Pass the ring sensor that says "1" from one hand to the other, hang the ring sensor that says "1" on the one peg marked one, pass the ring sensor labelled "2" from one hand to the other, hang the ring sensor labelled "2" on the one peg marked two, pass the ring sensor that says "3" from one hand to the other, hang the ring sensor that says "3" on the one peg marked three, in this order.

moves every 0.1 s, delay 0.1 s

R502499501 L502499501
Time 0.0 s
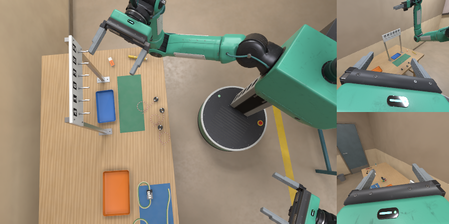C579 R461633307455507411411488544110e489719370 L574667222416515552554536576110e699707177

R502500501 L502501501
R502505500e500506500 L502505500e499507500
R502511500e500512500 L502511500e499514500
R502516500e500518500 L501517500e499519500
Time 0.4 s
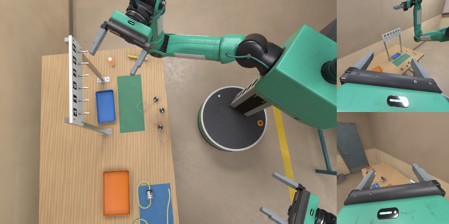C579 R461635307455507411411488544110e489720370 L574669222416516552554536576110e699707177

R502520501e501522498 L501521501e500522500
R502523501e501525498 L502524501e500523501
R502521500e501523499 L502522500e500522500
R502520500e500521499 L502520500e499522500
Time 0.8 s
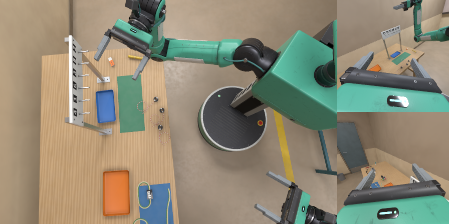C579 R461644307455507411411488544110e489730370 L574679222416516552554536576110e699716177

R502520500e500521499 L502519501e499522500
R502520500e500521500 L502520501e499521500
R502520501e500521500 L502520501e499522500
R502518501e500520501 L502519500e499521500
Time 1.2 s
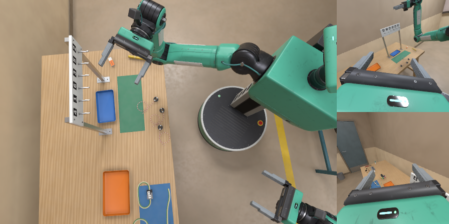C579 R461653307455507411411488544110e489739370 L574688222416516552554536576110e699725177

R502518500e500520500 L501519500e499521500
R502518500e500519500 L501518500e499520500
R502519500e500520499 L502519501e499520500
R502518501e500520500 L502519501e499520500
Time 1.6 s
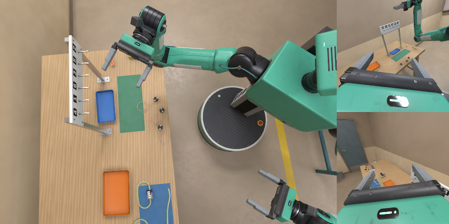C579 R461662307455507411411488544110e489748370 L574697222416515552554536576110e699734177

R502517501e500519500 L502518500e499520500
R502517501e500518500 L501517500e499519500
R502517500e500518500 L501517501e499519500
R502516500e499517500 L502516501e499518500
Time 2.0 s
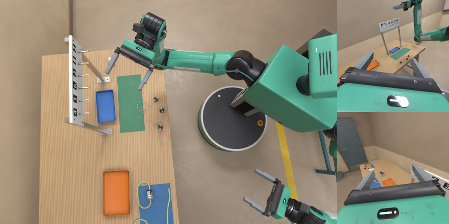C579 R461670307455507411411488544110e489756370 L574705222416515552554536576110e699742177

R501516500e499517500 L502517500e499519500
R501514501e499515502 L502515500e498518499
R502509501e498511503 L501510501e497514499
R502503501
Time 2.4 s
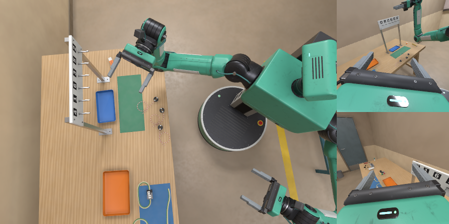C579 R461677307455507411411488544110e489763370 L574712222416515552554536576110e699750177

L502500500
hold
hold
R502500500
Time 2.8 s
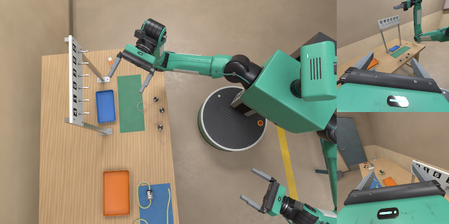C579 R461677307455507411411488544110e488764371 L574712222416515552554536576110e699751177

R502501500500500500460 L501500501
R500511501502501499460
R497524502504501497460
R495538503507501495468
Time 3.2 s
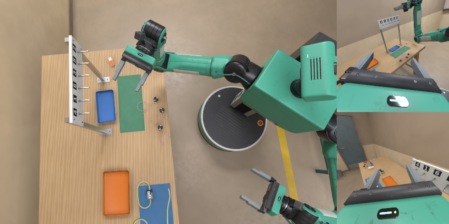C579 R461681307454509412411489545070e489765370 L574712222416515552554536576110e699751177

R494549504509502494500
R495555506509503493500
R497555507509503493500
R500554508509503493500e519531499
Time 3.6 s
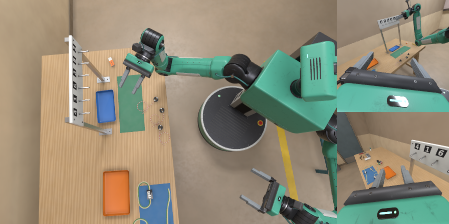C579 R458703309453524415412492546046e494778370 L574712222416516552554536576110e699751177

R502554508509503493500e521531502
R504555509509503493500e526528518
R507554511509503493500e529526523
R509553514508503494500e533526523
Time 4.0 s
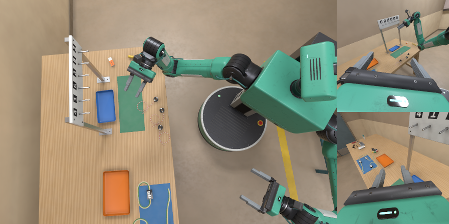C579 R458727313453539421413494549046e504791372 L574713222416515553554536576110e699751177

R511551514507503494500e536524525
R514551515507503494500e537524521
R516550516507503495500e538526511
R518549516506503495500e542523516
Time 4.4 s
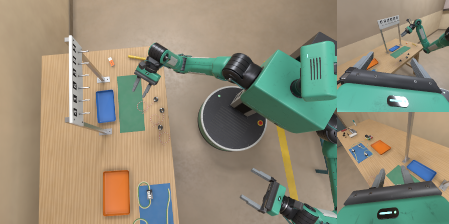C579 R463749319453551428415497553046e520803382 L574713222416515552554536576110e699751177

R520548517505503495500e547517525
R523546519505503495500e550517521
R525545520505503496500
R526544519504503496500
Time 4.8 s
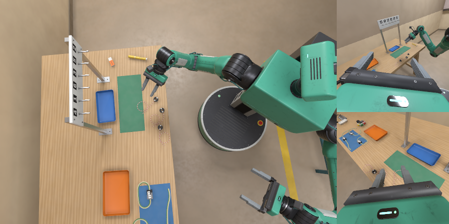C579 R472770327454560435418498557046e540812389 L574712222416515553554536576110e699752177

R526545520504504496500
R526544520504504496500
R526543520504503496500
R522535517504502496500e547506498
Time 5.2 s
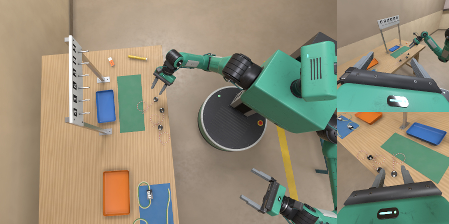C579 R483790335454566441421499561046e566819391 L574713222416515553554536576110e699752177

R517527513503502497500e536503496
R510515507e520501498
R504506503
hold
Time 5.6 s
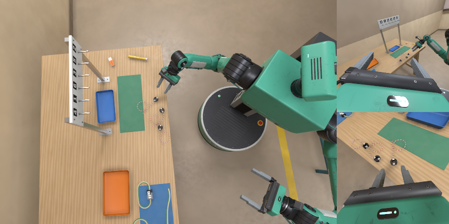C579 R489799340455569444422500563046e582820390 L574713222416515552554536576110e699752177

hold
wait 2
R501498501
hold
hold
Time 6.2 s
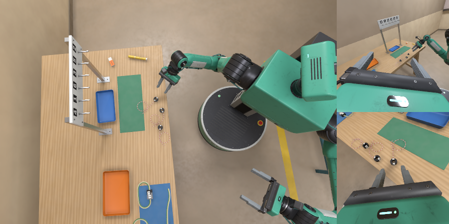C579 R489799340455569444422500563046e582820390 L574713222416515552554536576110e699752177

hold
L493507506500500499500
L484517513500500497460
L475526519500501495460
L469531523499501493460
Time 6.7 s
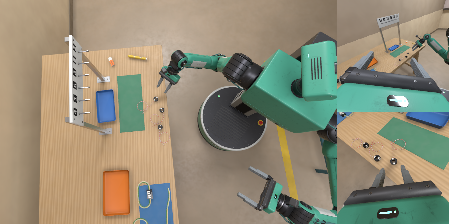C579 R489799340455569444422500563046e582820390 L571716224417517553555535576100e696752176

L467534525499500493468
R501498500 L467534526499500493500
R500493498498499500500 L468535525500500493500
R499486494496498501500 L467534524500500493500
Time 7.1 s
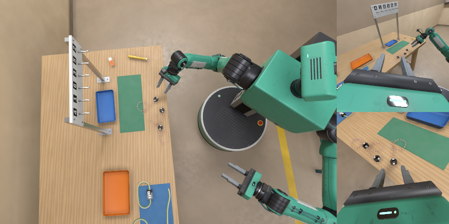C579 R489799340455569444422500563046e582820390 L557731234419526553559530575046e682752175

R498479490495496501500 L467535525500500493500
R498474488493495501500 L468534525499500493500e462501505
R498472487492495501500 L468535525499500493500e461502507
R499472486492495501500 L468534524499501493500e460505510
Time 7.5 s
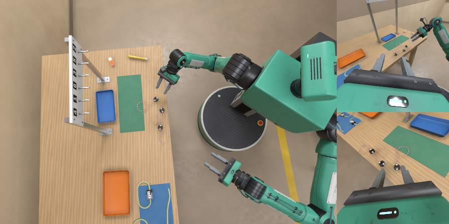C579 R488791336457565437419504559046e575820390 L542746245423534554562523575046e665754177

R499471486493494501500 L468534524500501493500e460507513
R499470486492494502500 L468534524500500493500
R499471486492495502500 L468534524499500493500
R500472486492495501500 L468534524499500493500
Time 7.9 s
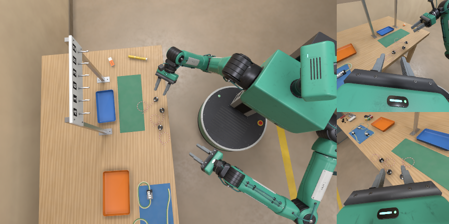C579 R487779330462556427415509551046e564819389 L527761256428542554565517574046e648757182

R500471486493495501500 L468534524499500493500
R500471487493495501500 L469534524500500493500e463507523
R501471486492495502500 L469534524500500494500e464507525
R501471486492494502500 L468533524499500494500e464507528
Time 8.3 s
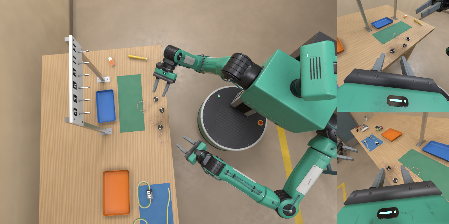C579 R486767324466548419411512544046e553818387 L513776266433551555567510573046e631761192

R501471486492494501500 L468533524499500493500e465508531
R502471487492495501500 L469534524500500493500e465508534
R502471487493495501500 L470535523500500494500
R502471486493495501500e477494488 L473535521499500495500
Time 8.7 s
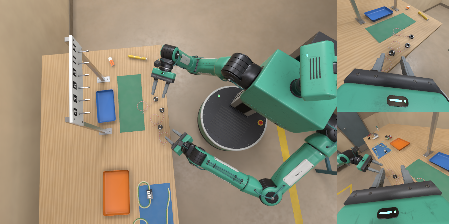C579 R486756318473537411408516535046e542816384 L498791277439557555569503573046e616764205

R502476489494496501500e481495488 L480532516499500497500
R503482492495497501500e487497492 L487526511
R503489496 L495514505500499500500
hold
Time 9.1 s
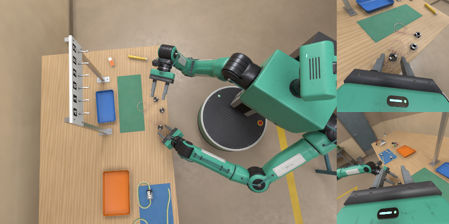C579 R486746313478529407406517528046e534813380 L489805284443561555569500572046e607769218

hold
R501499500
R501499500
hold
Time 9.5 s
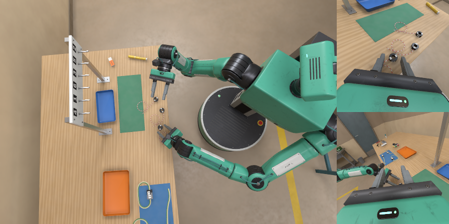C579 R486745312478528407405517527046e533813380 L488807285442561554569500573046e607769219

hold
L502497501
R502499500
hold
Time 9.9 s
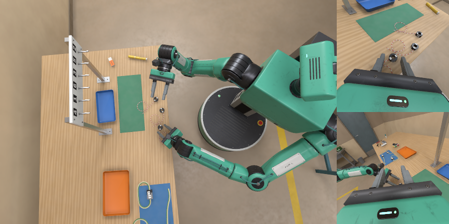C579 R486745312478528407405517527046e533813380 L489806285442561554569500573046e607769218

hold
L501496502500498500500
L501492505500497500500
hold
hold
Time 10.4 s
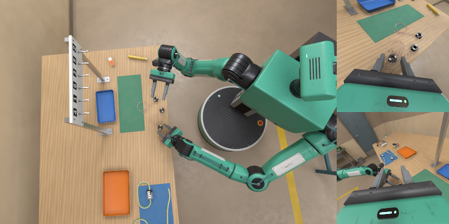C579 R486745312478528407405517527046e533813380 L488805286441561553567500574046e606768218

L501499500
hold
L501499501
L499503502
L496508504
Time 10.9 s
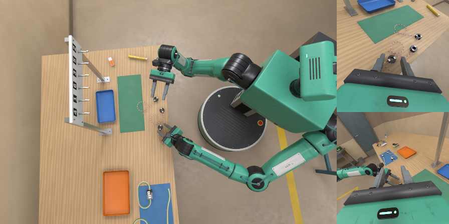C579 R486745312478528407405517527046e533813380 L488804286441561553567500575046e606768218

L495512506
L496514505
L498511504
L499508502
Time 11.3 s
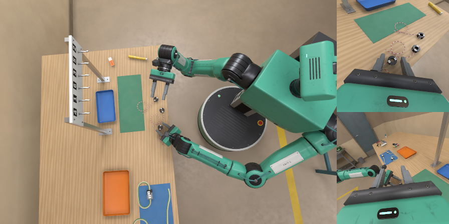C579 R486745312478528407405517528046e533813380 L486810288441561553567500574046e605771222

hold
L501500500
hold
L501499500500499500476
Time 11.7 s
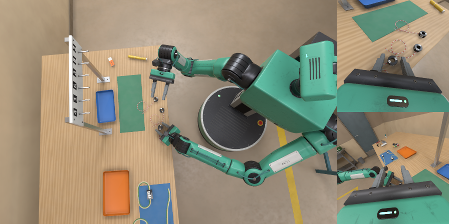C579 R486745312478528407405517527046e533813380 L485812289441561553567500575046e604772224

hold
hold
hold
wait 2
L502498500500500500490e497492498
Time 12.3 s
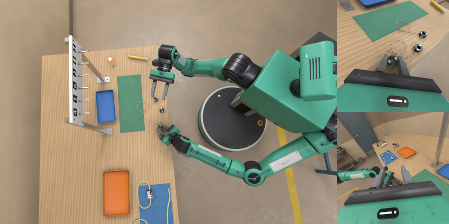C579 R486745312478528407405517527046e533813380 L485812289441561552566500575029e604772224

Le495483495
Le493477494
Le492476496
L501496500e493478497
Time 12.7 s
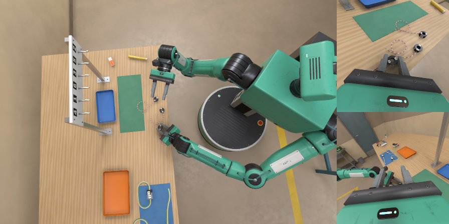C579 R486745312478528407405517528046e534813380 L485812289441561552566500575029e603766222

L501488500e496483497
L501478501502500500500e498489497
L500468502507500499500e500493497
L499462503512500497500e499494498
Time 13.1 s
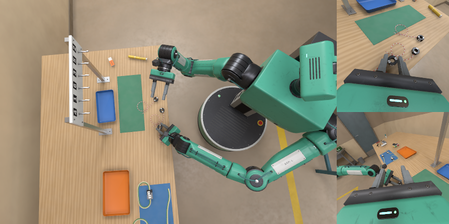C579 R486745312478528407405517527046e534813380 L485806289441560554566498575029e601758219

L497462504515500496500e499502502
L496464504517500496500e500508504
L497466505518500496500
L497466504517499496500
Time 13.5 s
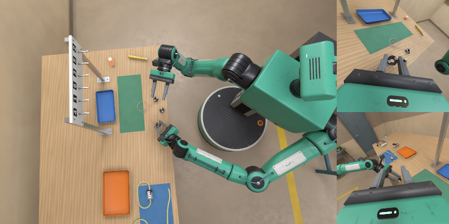C579 R486745312478528407405517527046e533813380 L483790290444550566565477572029e601757219

L497466504517499496500
L497467504517499495500
L496468504516499494500
R501500500 L496469503516499493500
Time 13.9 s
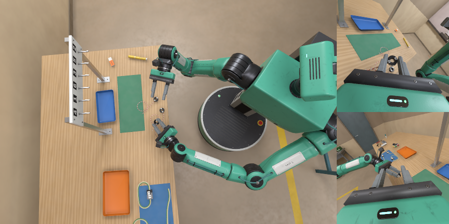C579 R486745312478528407405517527046e533813380 L482776292447536577562454564029e601760221

R500505498499500500500 L496470503516499492500
R499511495499500499500 L496472503515498491500
R497518492499501498500 L496474503514498490500e493491508
R495521491498501498500 L497475502514499490500
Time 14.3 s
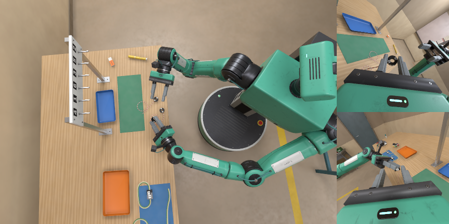C579 R486748311478527406406519527046e536815379 L479764293449525582553433553029e598759225

R495519489 L496476502514499489500
R495515487499501499500 L496478502514498489500e493484504
R495508485 L497480502512498491500e495473497
R496502485 L498482500509499493500e495468497
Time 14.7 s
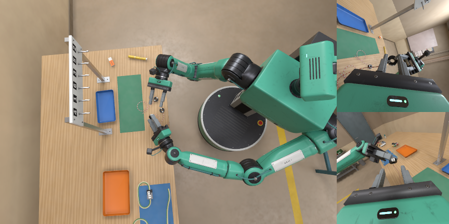C579 R483757306478526406406521528046e542819375 L477755294451516586539416538029e596754227

R498499488 L499486500506499495500e494471499
R499498492 L500491500504499496500e496478500
L501495500e498489501
L502497500501500500500e498496502
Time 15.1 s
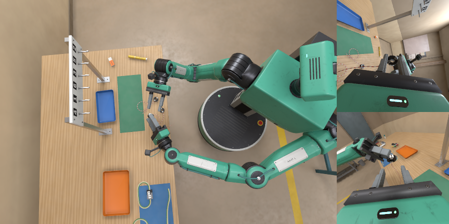C579 R481757301477526406406521528046e541819373 L476750294451512586532410531029e594742225

Le498502503
hold
hold
hold
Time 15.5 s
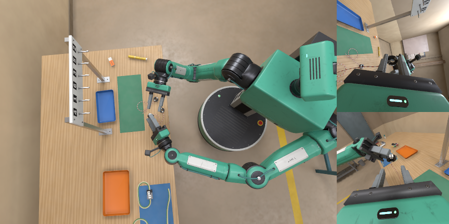C579 R481757301477526406406521528046e541819373 L476750294451512587532410530029e594741225

hold
hold
hold
hold
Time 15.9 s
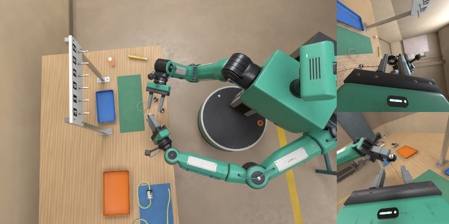C579 R481757301477526406406521528046e541819373 L476750294451512587532410530029e594741225

hold
hold
hold
hold
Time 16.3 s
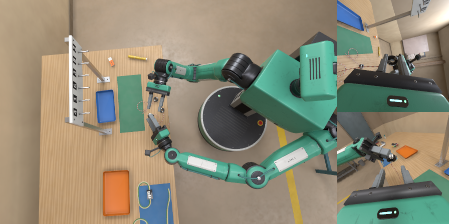C579 R481757301477526406406521528046e541819373 L476750294451512587532410530029e594741225

R500499496
R499498492
R498498488 L501499500
R497497486
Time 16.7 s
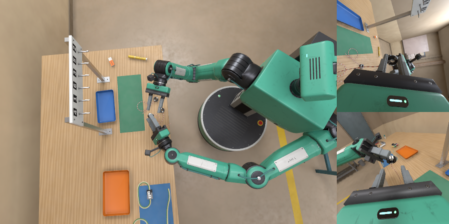C579 R480756298478526406406521528046e540819372 L476750294451512586532410530029e594741225

R497496487
R498495489
R499495492
R499495495
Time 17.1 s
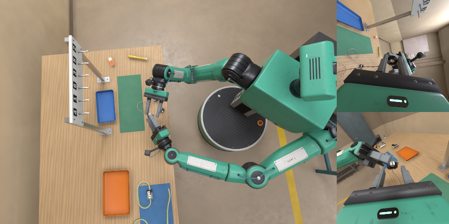C579 R479755293478526406406521528046e536818370 L476750294451512587532410530029e594742225

hold
hold
R502499500500500500476
R502499500
